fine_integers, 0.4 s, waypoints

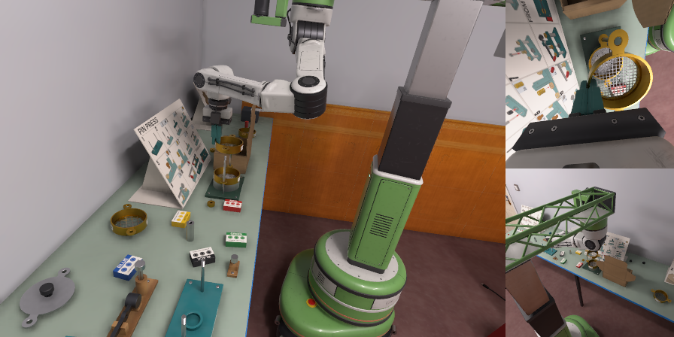R 551 234 191, 0 0 -100, -97 -26 0, 4. Base. Camera 109 1142 586, 27 -85 -44, -93 -35 10
55070,23358,19082,24931,-19114,78,434,0,0,0

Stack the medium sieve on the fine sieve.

55088,23352,17750,24655,-19483,-20,32,30,5,2
